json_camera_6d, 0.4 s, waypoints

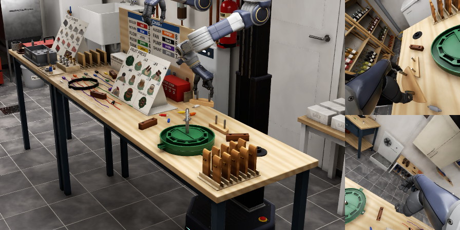R -73 -407 2221, 1 93 37, -84 21 -50, 41, tips 15 19 124, 24 75 125, 6 75 125, -10 40 66, -21 39 60. L 152 -105 2480, 1 93 37, -87 -18 46, 48, tips 15 -4 125, 15 -90 126, 6 -45 63, -10 -43 56, -22 -42 51. Base. Camera 979, -1 -93 -37
{"right": {"position": [-0.073, -0.407, 2.221], "rotation": [0.546, 0.306, -0.780, -0.837, 0.212, -0.504], "gripper": 0.041, "thumb": [0.015, 0.019, 0.124], "index": [0.024, 0.075, 0.125], "middle": [0.006, 0.075, 0.125], "ring": [-0.010, 0.040, 0.066], "little": [-0.021, 0.039, 0.060]}, "left": {"position": [0.152, -0.105, 2.480], "rotation": [-0.496, 0.324, -0.806, -0.869, -0.178, 0.462], "gripper": 0.048, "thumb": [0.015, -0.004, 0.125], "index": [0.015, -0.090, 0.126], "middle": [0.006, -0.045, 0.063], "ring": [-0.010, -0.043, 0.056], "little": [-0.022, -0.042, 0.051]}, "base": [0.000, 0.000, 0.000]}

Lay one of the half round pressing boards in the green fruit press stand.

{"right": {"position": [-0.073, -0.407, 2.222], "rotation": [0.546, 0.306, -0.780, -0.838, 0.211, -0.504], "gripper": 0.042, "thumb": [0.015, 0.018, 0.124], "index": [0.024, 0.075, 0.125], "middle": [0.006, 0.076, 0.125], "ring": [-0.010, 0.041, 0.066], "little": [-0.021, 0.039, 0.060]}, "left": {"position": [0.108, -0.122, 2.432], "rotation": [-0.006, 0.371, -0.929, -1.000, 0.006, 0.009], "gripper": 0.033, "thumb": [0.015, -0.015, 0.125], "index": [0.015, -0.079, 0.126], "middle": [0.006, -0.044, 0.062], "ring": [-0.010, -0.042, 0.056], "little": [-0.022, -0.042, 0.051]}, "base": [0.000, 0.000, 0.000]}
